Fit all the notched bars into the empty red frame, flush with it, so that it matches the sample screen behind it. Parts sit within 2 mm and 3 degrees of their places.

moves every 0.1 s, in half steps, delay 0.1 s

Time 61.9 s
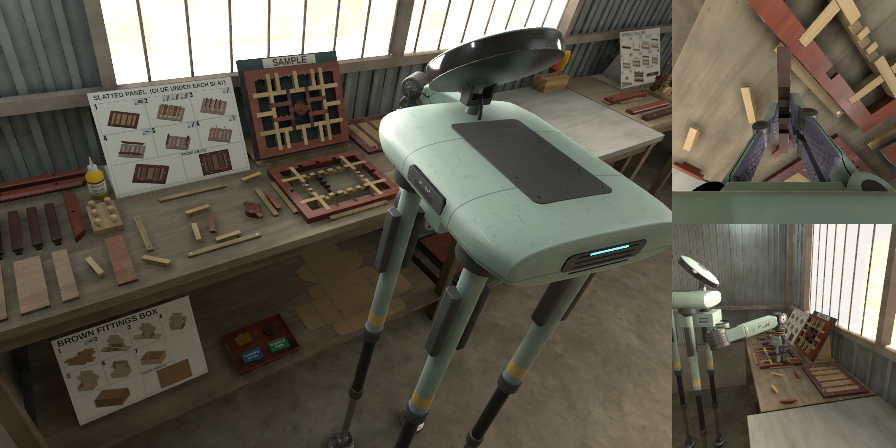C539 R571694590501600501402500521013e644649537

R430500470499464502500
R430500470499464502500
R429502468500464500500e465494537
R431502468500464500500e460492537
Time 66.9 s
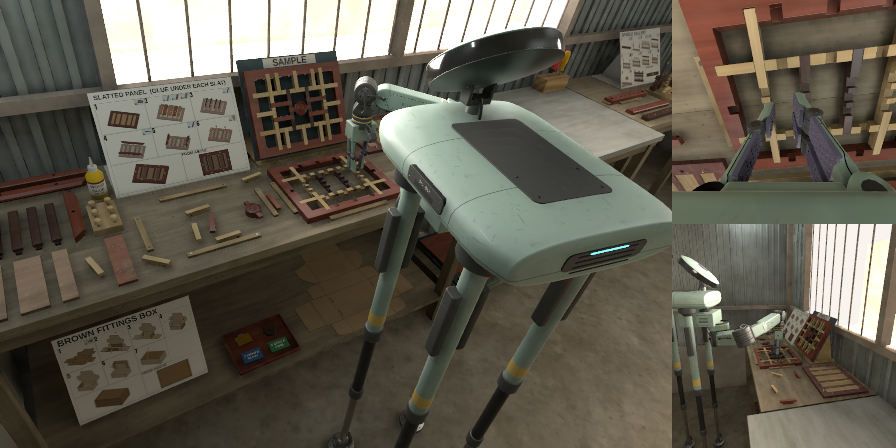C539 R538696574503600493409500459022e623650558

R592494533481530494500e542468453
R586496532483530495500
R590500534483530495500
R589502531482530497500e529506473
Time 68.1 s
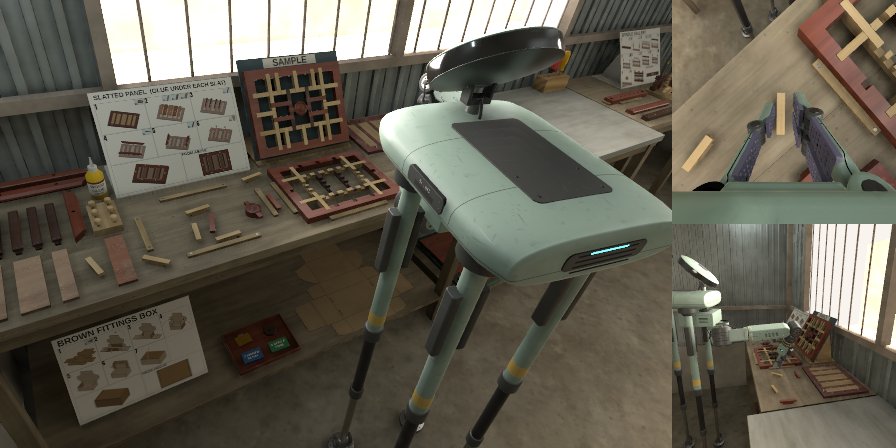C539 R589698592493590458401500517022e641648541

R501508503e497486497
Re495482496
R500502500
Re497486497
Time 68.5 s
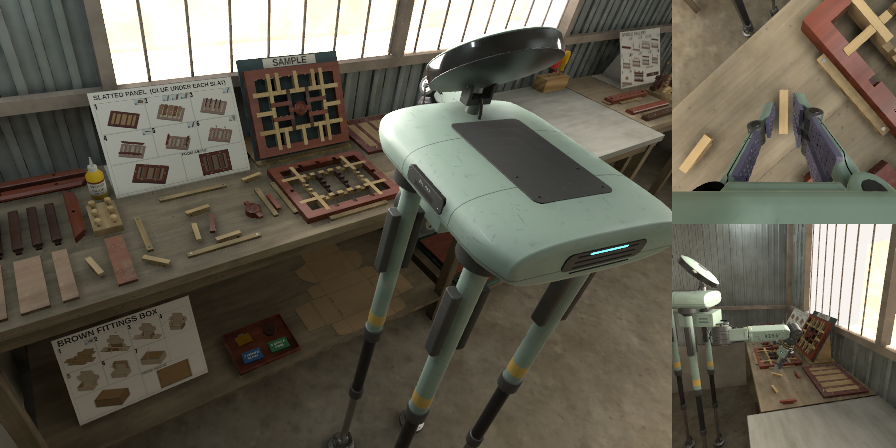C539 R589700593493591458401500517022e640645540

hold
hold
hold
R499512497500502500500
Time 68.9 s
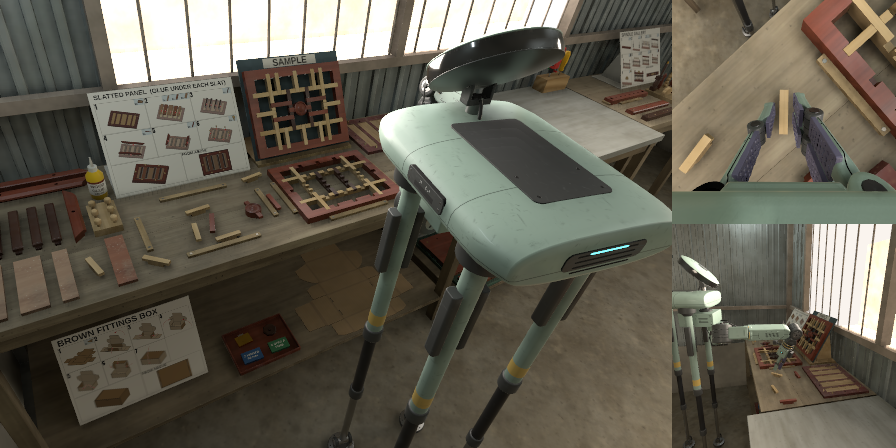C539 R590700592493591458401500517022e640643540

R501524494500504500500
R500532496
R501532498
R500526500
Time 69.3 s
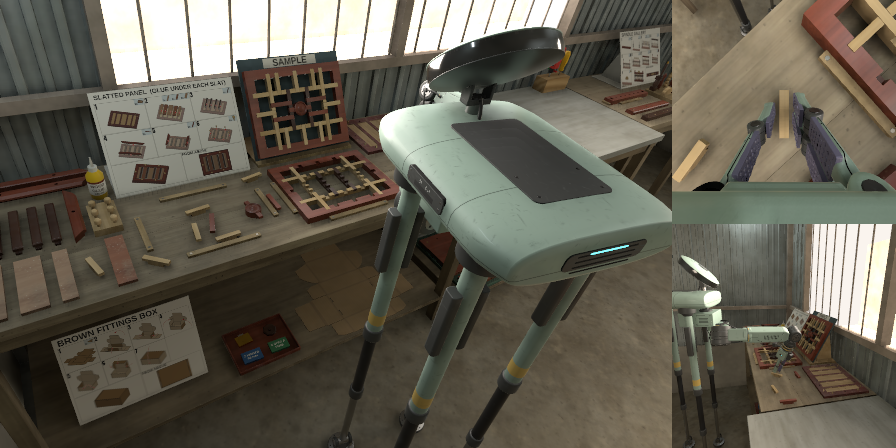C539 R590704592492591458402500519022e641645540

R500516500
hold
R500502500
R500500500500500500478
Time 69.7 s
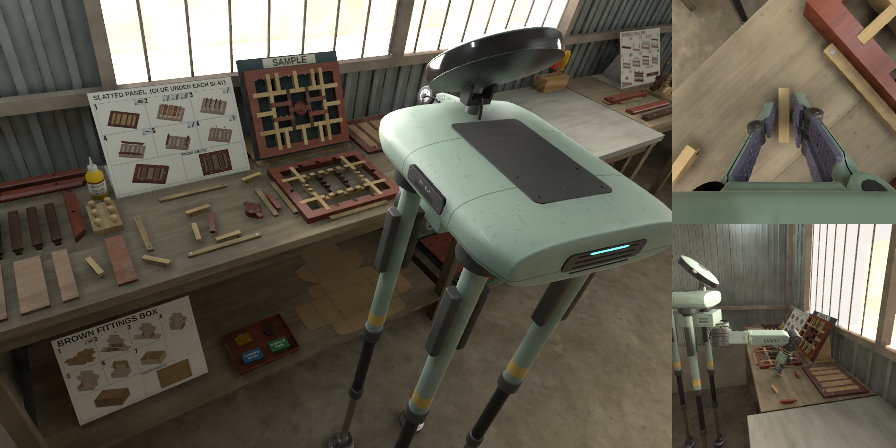C539 R589708592492591458402500519022e641648540

hold
hold
hold
hold
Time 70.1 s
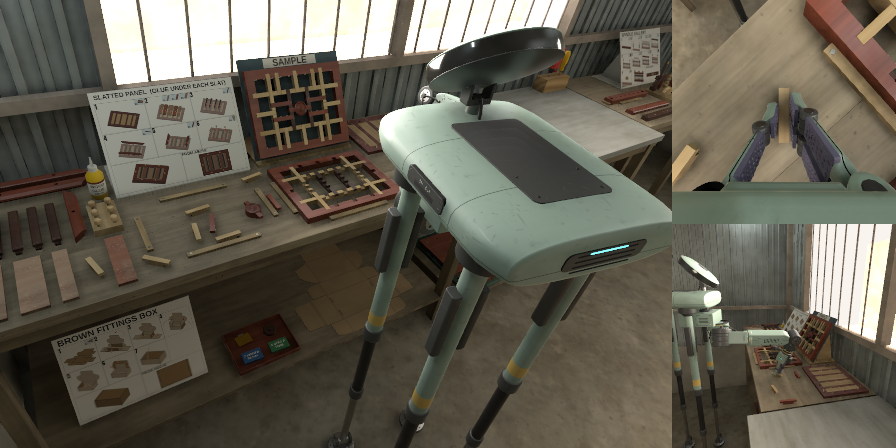C539 R589708592492591458402500519014e641648540

hold
hold
hold
hold
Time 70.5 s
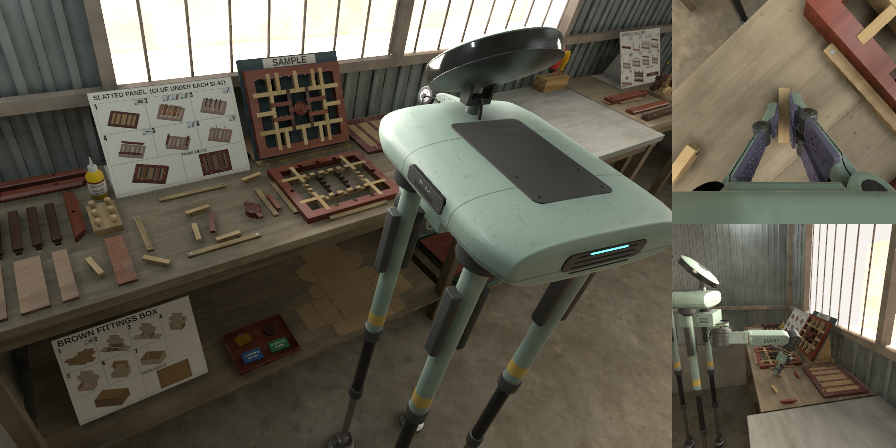C539 R589708592492591458402500519013e641648540

hold
R500476500
R497450497500498500500
R479438482502488501500
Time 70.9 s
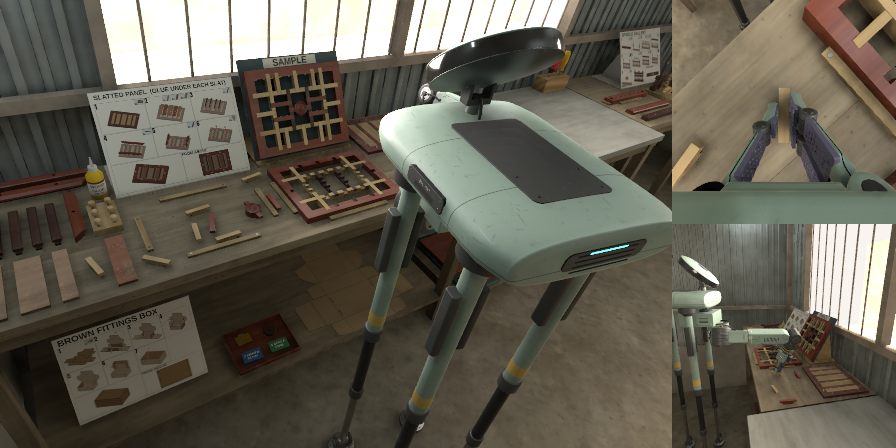C539 R589703591492591458402500518013e641645540

R458440465500474500500
R440458448498466499500
R428474439498464499500e478474510
R425488437498464499500e476480516
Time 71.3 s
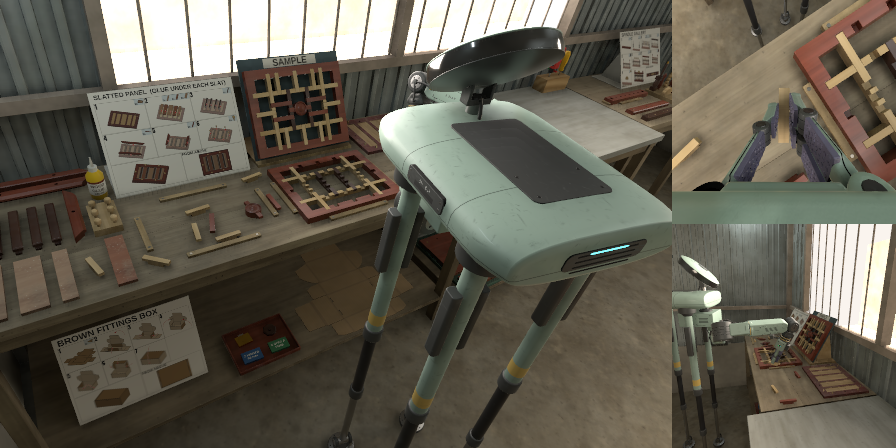C539 R577693581502591458400500495013e637639540

R425494437499464502500e474486521
R425500437499464502500
R425502436498464499500
R426506438497464501500
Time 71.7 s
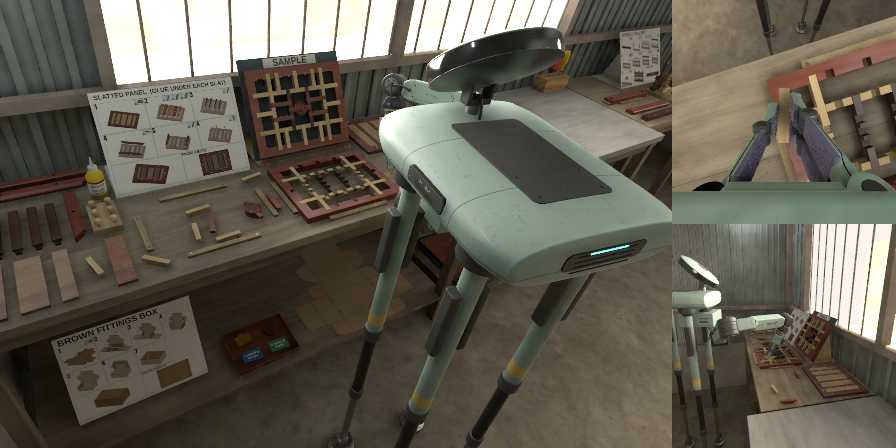C539 R563693569513591460404501471013e633637544

R427510441499466502500e454494537
R441516451499472502500
R454520461499478502500
R471524477499486502500
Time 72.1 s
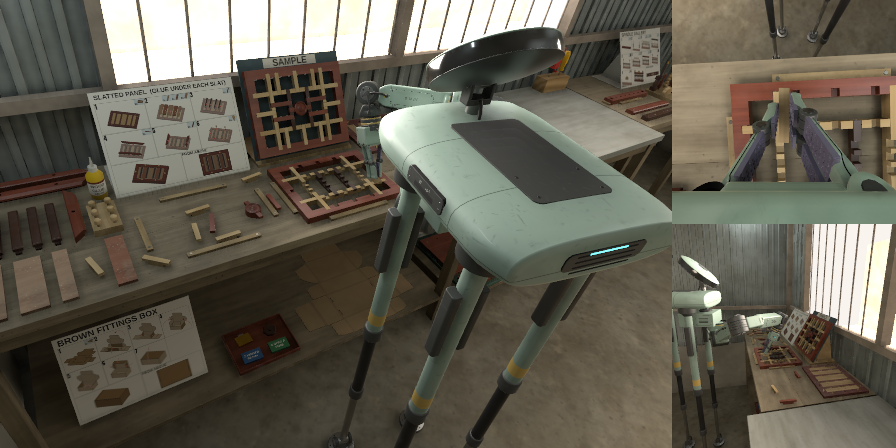C539 R548696556522591464415500448013e621637554

R485522489
R495520496
R498516499500500500500
R500512500
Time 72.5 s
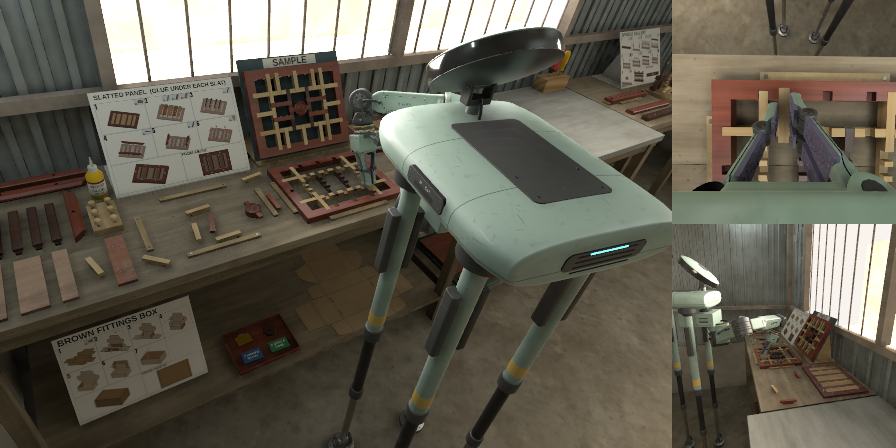C539 R546700555523591464416500446013e620638556

R500508500
R502504501
R502502501
R500502500
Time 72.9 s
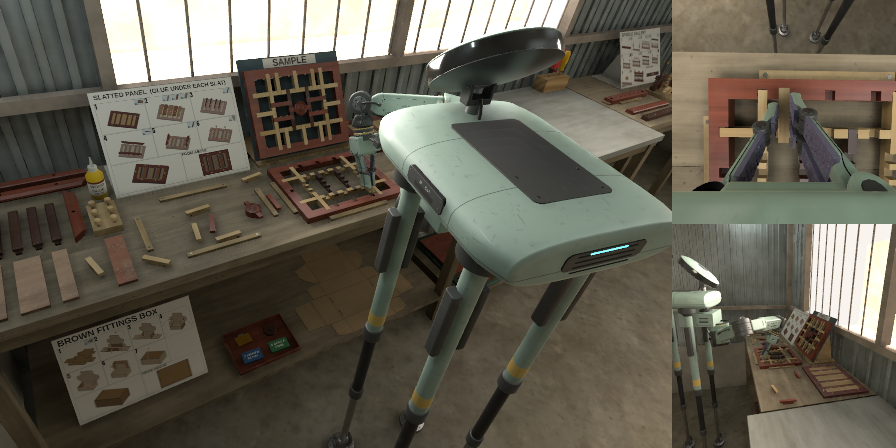C539 R546701555523591464416500446013e620639556

hold
hold
hold
R500506500
R500510500
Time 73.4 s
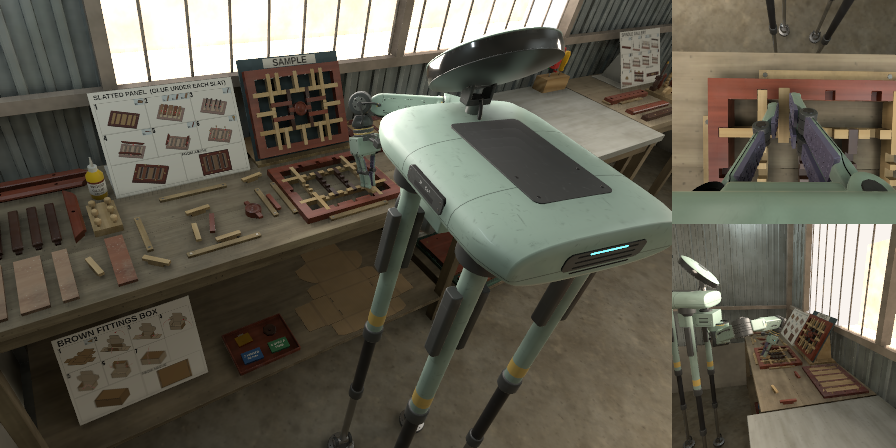C539 R546702555523591465416500446013e620639556

R500512500
R500510500
R500510500e498498499
R500510500
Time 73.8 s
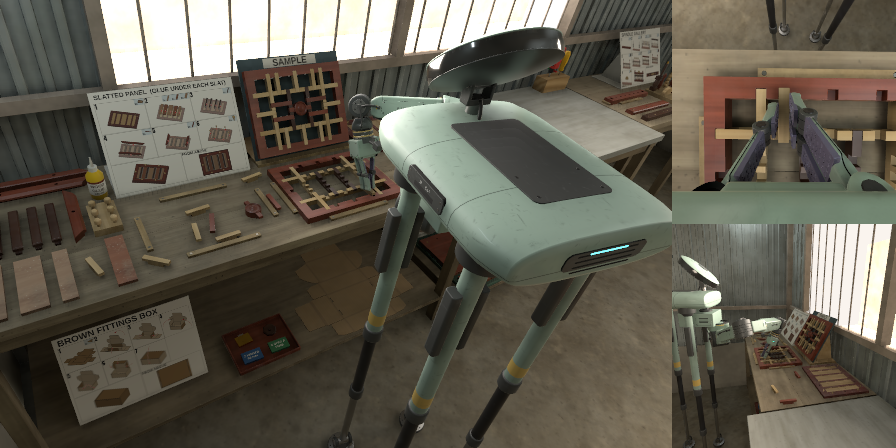C539 R546704555523591464416500446013e620641557

R500510500
R500510500
R500512500
R500510500
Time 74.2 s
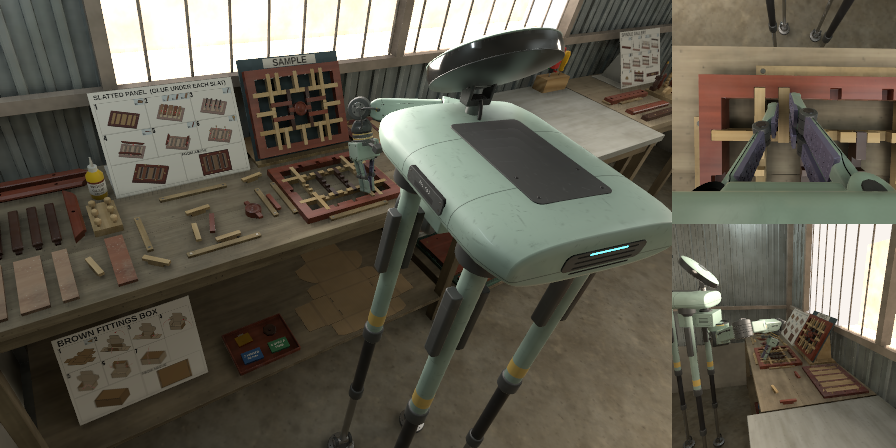C539 R546707555523591464416500446013e620641557

hold
hold
R500502500500500500510
R500502500500500500507
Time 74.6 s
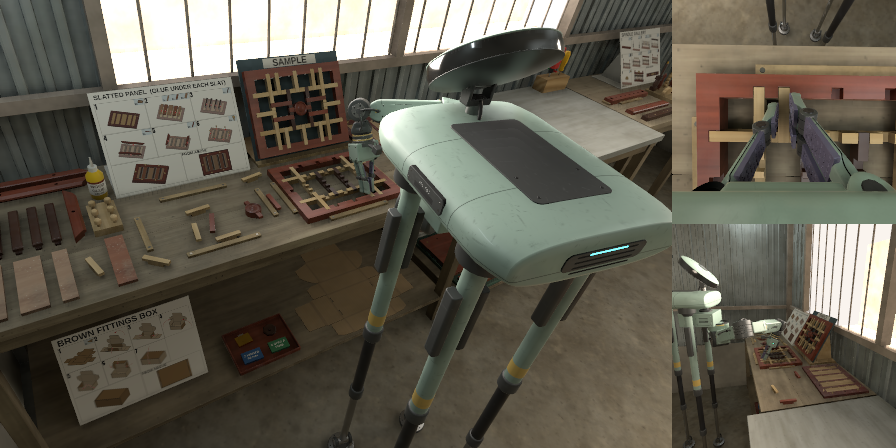C539 R546707555523591464416500446013e620641557

hold
hold
hold
hold
R497474501
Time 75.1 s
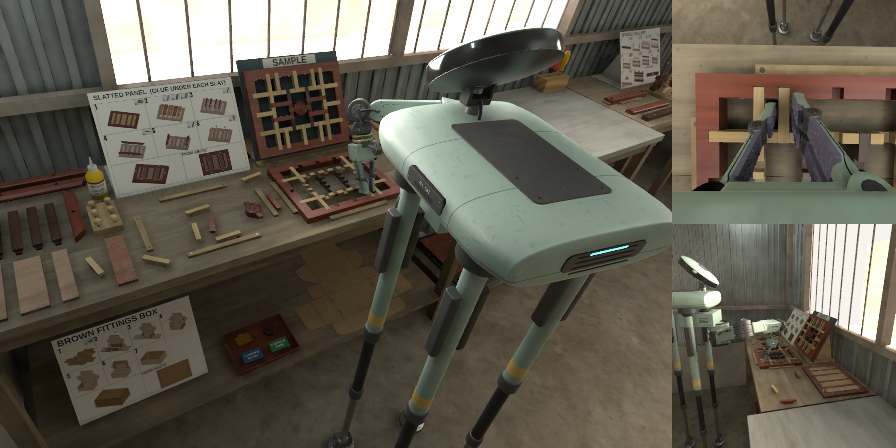C539 R546708555523590464416500446020e620642557

R491448501500502500500
R465446500500516500500
R433458504500528500503
R415474505500534500503e447504532
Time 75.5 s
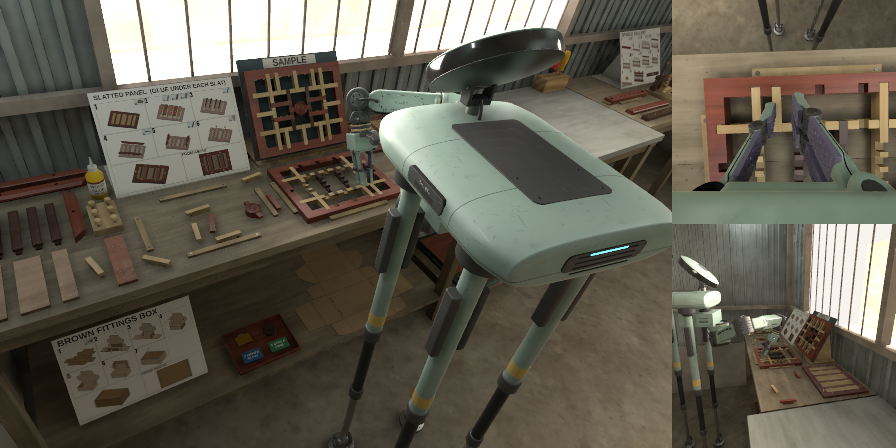C539 R538697555519591462411500455020e615637558

R412484504500538500503e446512534
R412492504500538500500e449508528
R413496504499538502500e451520529
R413500504499538502500e451522527
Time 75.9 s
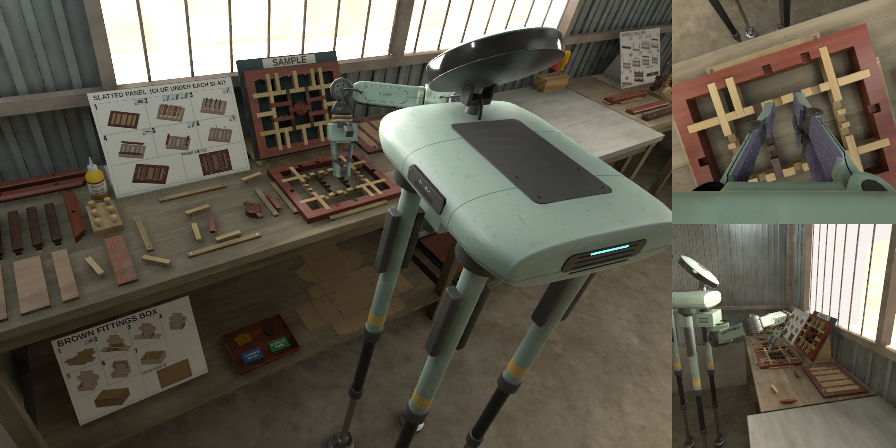C539 R522695556510591459403501478023e606638563

R409500505499540502500
R411500505500540500500e450512520
R413500506502538501500e452522521
R411502505501538503500
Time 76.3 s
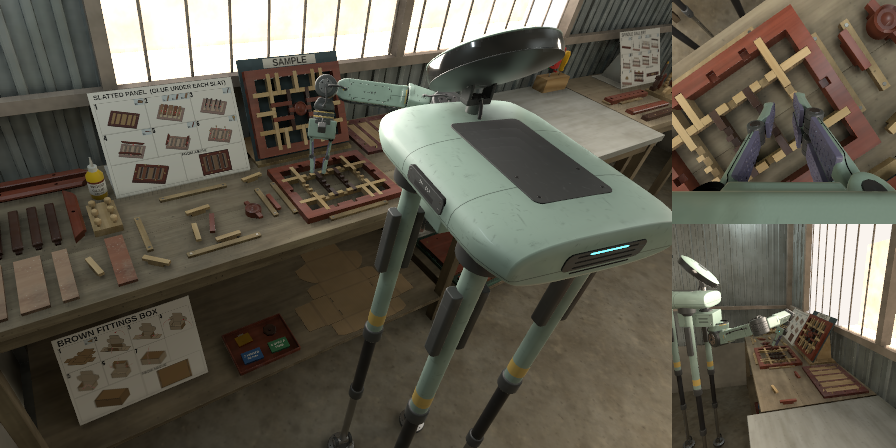C539 R502695557498590457400501507023e594642569

R412502504501538503500
R413502504502538501500
R411502505502540501500
R410500507501540503500
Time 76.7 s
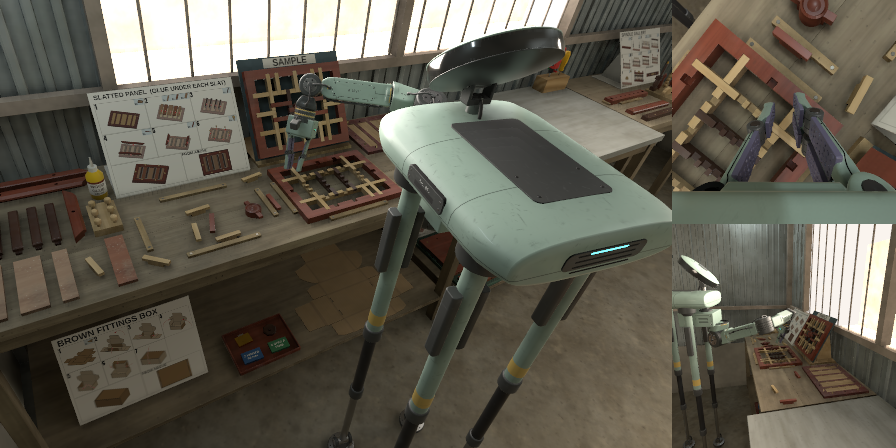C539 R483695558486591460406501534023e583643571

R410502507501538503500e446508505
R410504507502538501500e444512504
R414506507502538501500
R421508506501534503500
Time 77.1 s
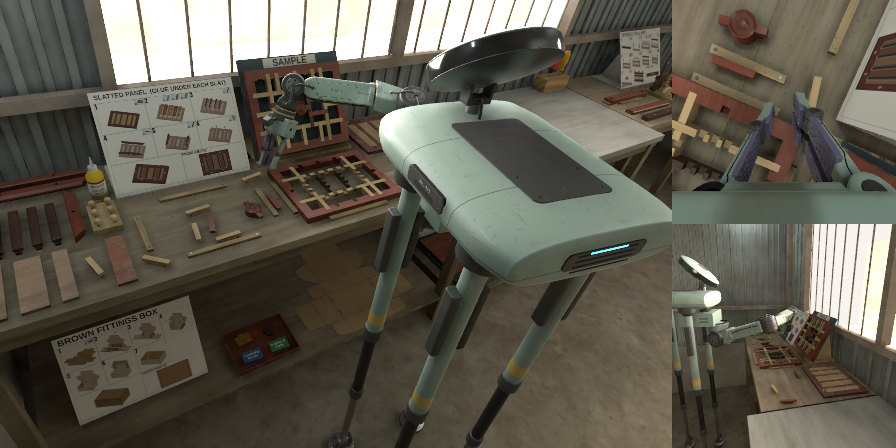C539 R461695559474591467422501562023e567643572

R435512505501526503500
R459516504502514501500
R480518502
R493514501
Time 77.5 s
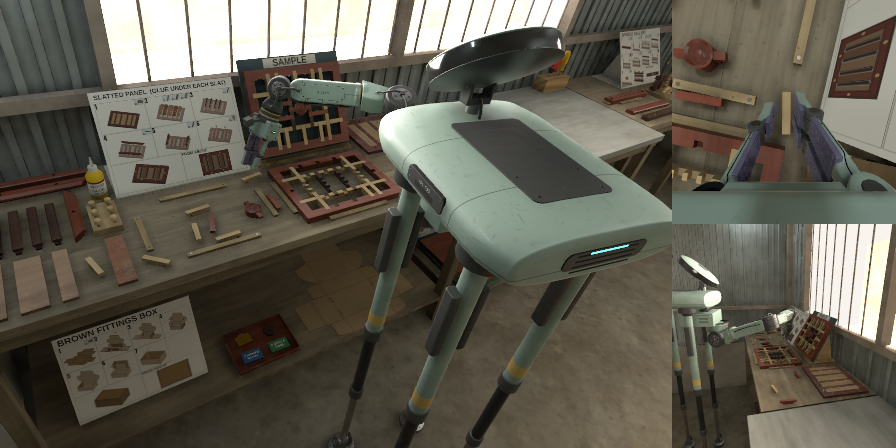C539 R452698560470591470430501571023e560643571

R497510501
hold
hold
hold
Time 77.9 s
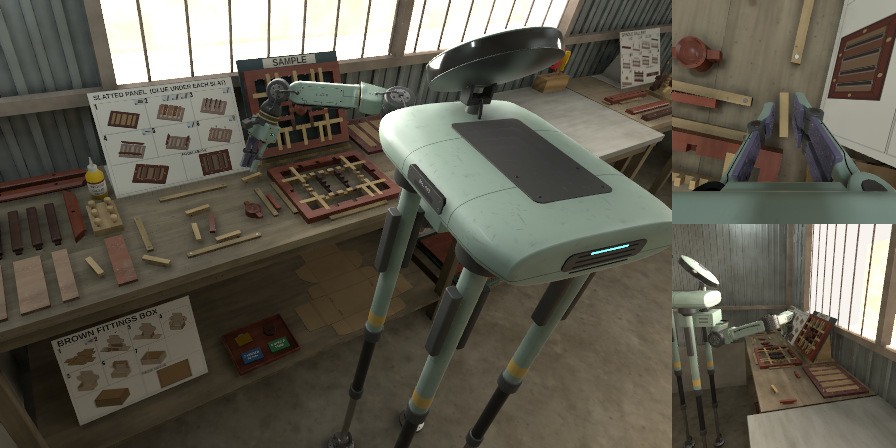C539 R451700560470591471430500571023e560644571

R501512503
R501526503
R501532503
R502532501
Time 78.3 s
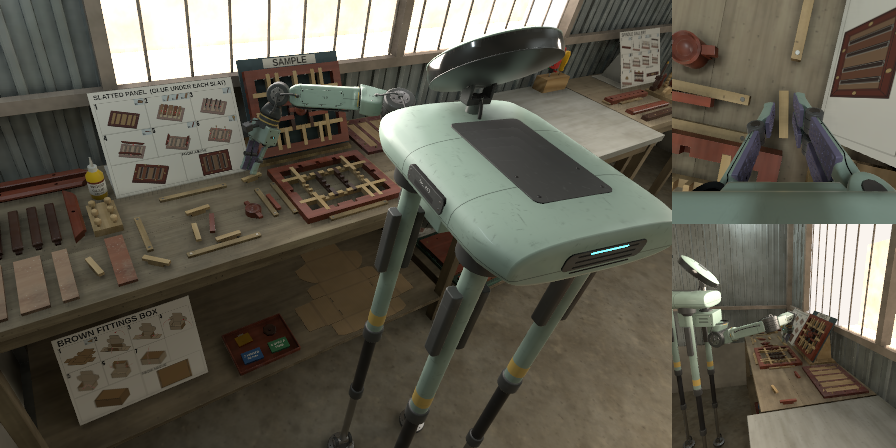C539 R451703560470591471430500571023e560645571

R500524500
R500516500
R500508500
hold
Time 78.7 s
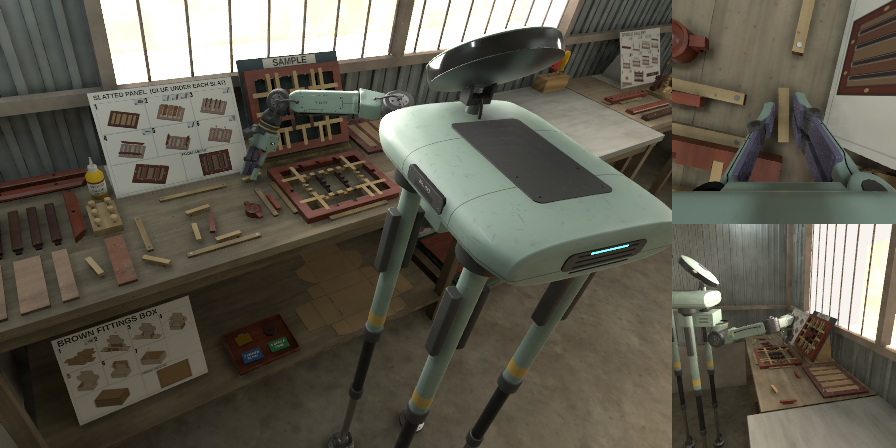C539 R451708560470591471430500571023e560648572

hold
R500500500500500500477
hold
hold
hold
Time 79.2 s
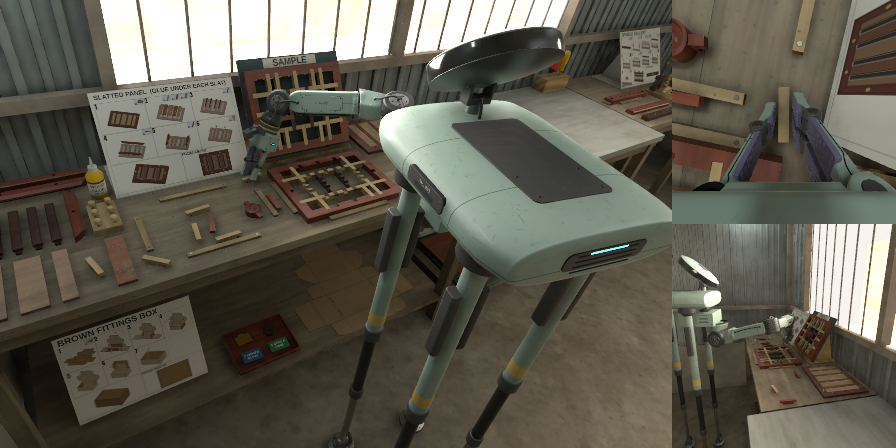C539 R451708560470591471430500571016e560648572

hold
hold
hold
hold
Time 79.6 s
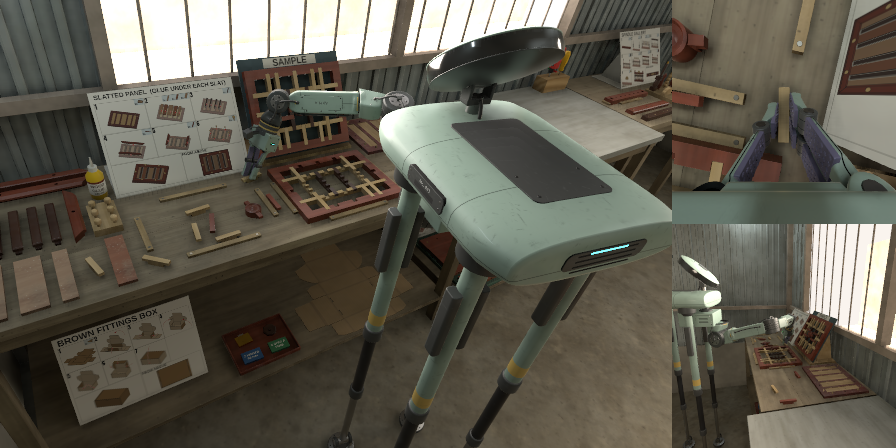C539 R451708560470591471430500571013e560648572

hold
hold
R500478500
R503454499500502500500
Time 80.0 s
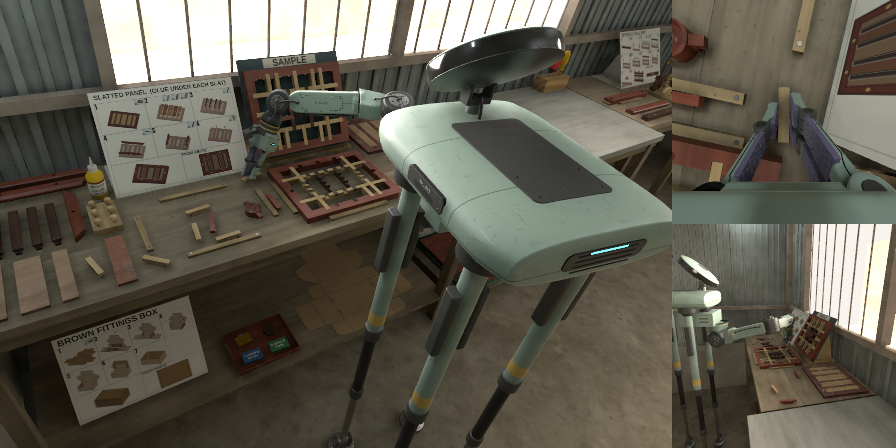C539 R451708560470591471430500571013e560648572

R522438494500504500500
R545436487500508500500e550470495
R570452480498510499500e574484499
R586472471498512499500e592492498
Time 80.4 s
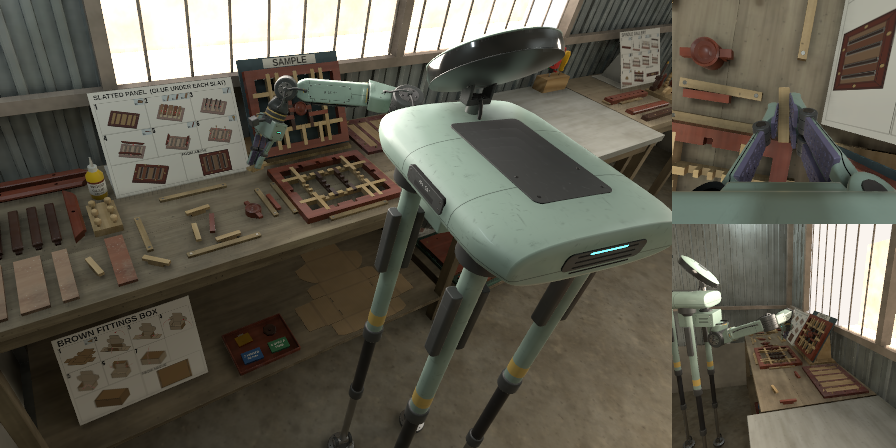C539 R458695558468591473433499575013e566642571

R593490470498512499500e598512500
R595498471498512499500e597516496
R590506473498510499500
R581512474499510497500
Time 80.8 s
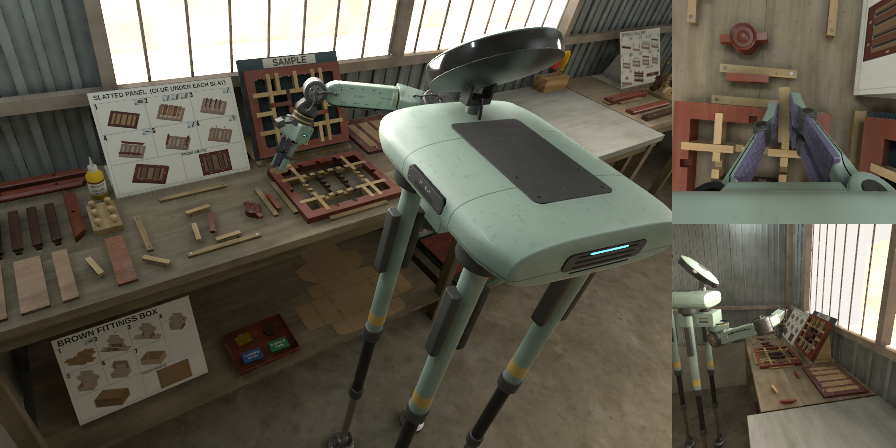C539 R478693552465591476441499581013e587643570

R566518478499508497500
R551522483498506499500
R531524489
R515524496
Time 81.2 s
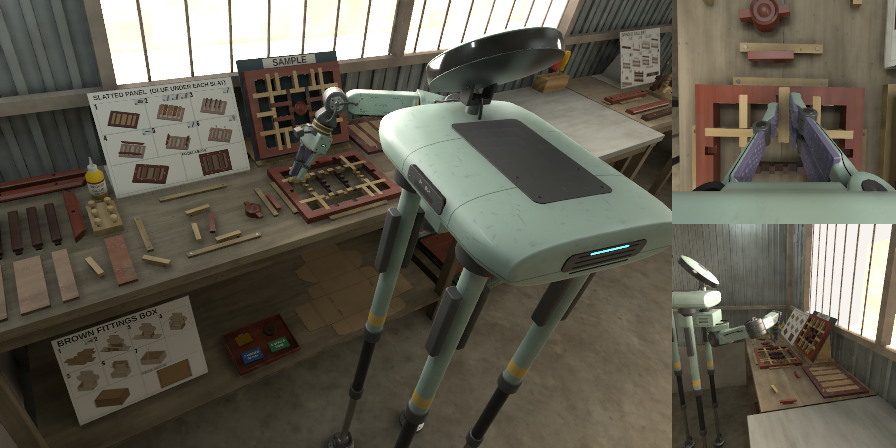C539 R491697548464591477445500584013e602643566

R505522498
R502516501
R500510500
R500508500
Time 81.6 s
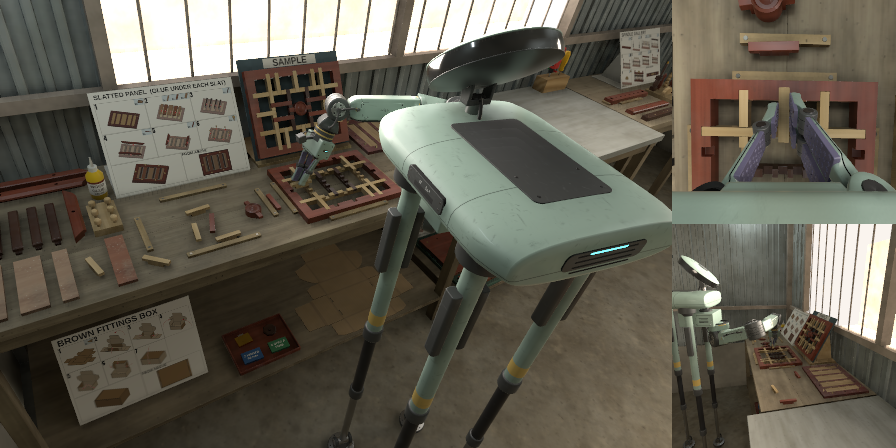C539 R492701548465591477445500584013e604645566

R500506500
R500504500
hold
hold
